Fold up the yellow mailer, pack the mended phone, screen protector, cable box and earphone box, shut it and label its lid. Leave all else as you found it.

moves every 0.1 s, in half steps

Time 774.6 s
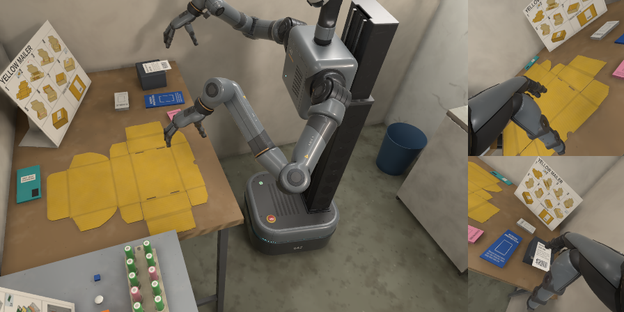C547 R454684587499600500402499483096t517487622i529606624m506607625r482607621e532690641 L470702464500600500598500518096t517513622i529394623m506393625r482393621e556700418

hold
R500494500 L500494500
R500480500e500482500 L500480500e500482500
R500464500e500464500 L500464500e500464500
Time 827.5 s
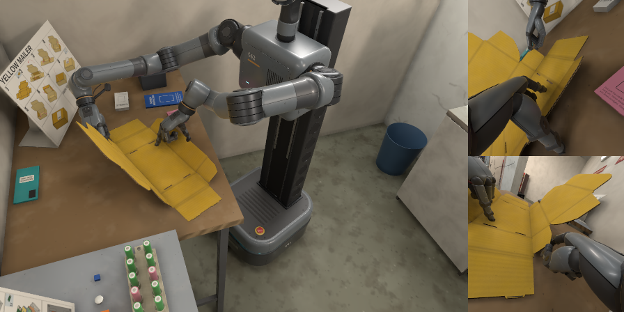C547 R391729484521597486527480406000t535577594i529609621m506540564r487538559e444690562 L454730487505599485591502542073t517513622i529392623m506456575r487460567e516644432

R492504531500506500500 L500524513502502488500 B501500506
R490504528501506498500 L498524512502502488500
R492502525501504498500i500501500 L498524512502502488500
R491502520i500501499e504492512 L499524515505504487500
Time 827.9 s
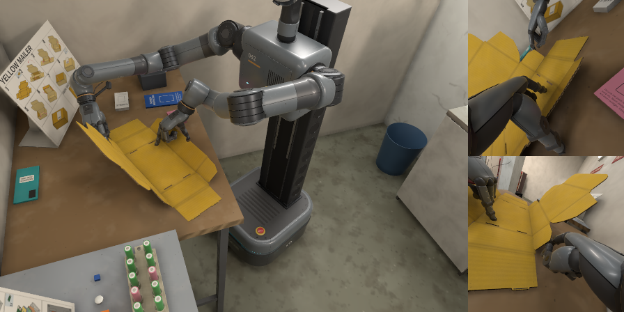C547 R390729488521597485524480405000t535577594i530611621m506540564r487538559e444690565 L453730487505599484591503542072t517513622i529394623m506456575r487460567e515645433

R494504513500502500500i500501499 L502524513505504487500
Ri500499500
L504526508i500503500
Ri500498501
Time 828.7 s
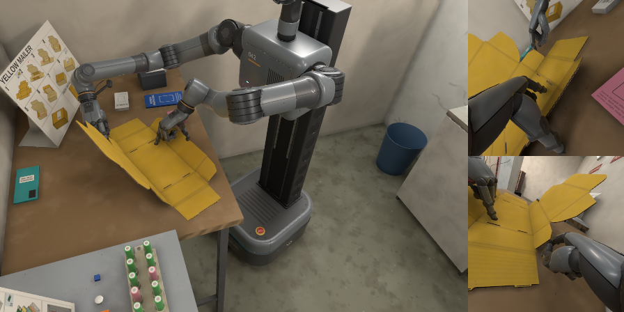C547 R389729490521597485523480405000t535577594i529610621m506540564r487538559e444689567 L453730488504599484591503542072t517513622i529394623m506456575r487460567e515644434

Li500502500
Li500499499
R501498498 Li500496498
R501500496 L503504499
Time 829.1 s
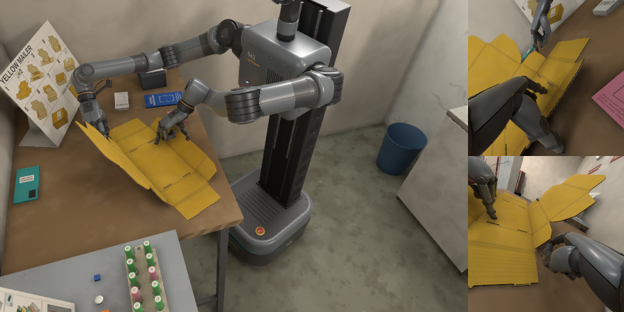C547 R389730490521597485523480405000t535577594i529609621m506540564r487538559e444689567 L452730488503598483591504542070t517513622i529397624m506456575r487460567e514644434

R501502496 Li501495497
Ri500501499 Li501495497
Li501494497
Li501493497
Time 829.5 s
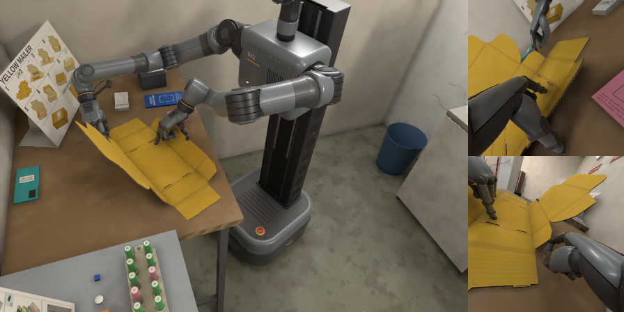C547 R389730490521597485523480405000t535577594i529610621m506540564r487538559e444689566 L452730488504598483591504542071t517513622i529396624m506456575r487460567e515644434

hold
R499502502 Li501493496
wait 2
L498504499i501494497
R499500502
Ri500499501
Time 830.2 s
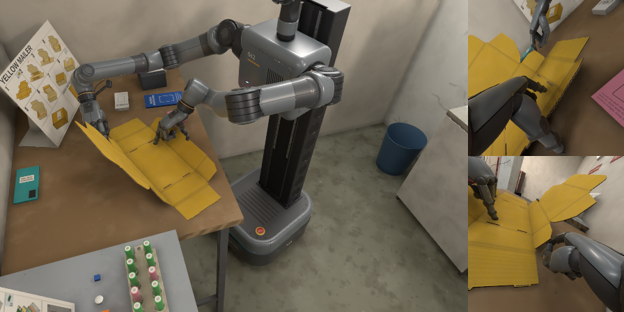C547 R389730490521597485523480405000t535577594i530610620m506540564r487538559e445689567 L452730488504599483591504542072t517513622i529393623m506456575r487460567e515644434

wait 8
Li501496497
hold
hold
hold
Li501496498
hold
hold
hold
hold
R499502497500498500500 L505460504i501497498
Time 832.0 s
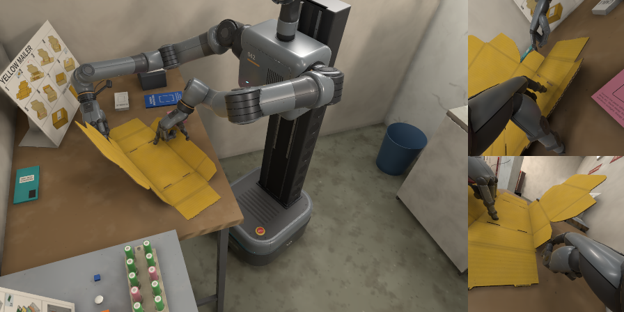C547 R389730490521597485523480405000t535577594i529610621m506540564r487538559e445689567 L452730488504599483591504542073t517513622i529392623m506456575r487460567e515644434

R499504497498494499500 L510418508
R499504496497494501500 L509400505i500499500e517444487
R502504494497494501500 L506410496501502498500t500491502i500504501e520448486
R502504494498494499500 L500444470503520499500i499506502
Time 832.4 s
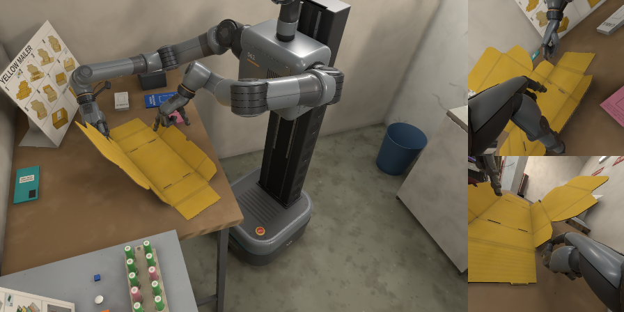C547 R389731490522596485527479406000t535577594i529609621m506540564r487538559e444689564 L454711489504599484591503541070t517511622i529394623m506456575r487460567e518634431

R500504494498494499500 L496480444504540499500i499507502
R500506494498494499500 L497496427506550500500
R500504494497494501500 L496498425508550501500t499493502i499508502m500500499r500500499
R501502496 L495498429508550501500t499500500i500502500m500501500r500500499e579498436
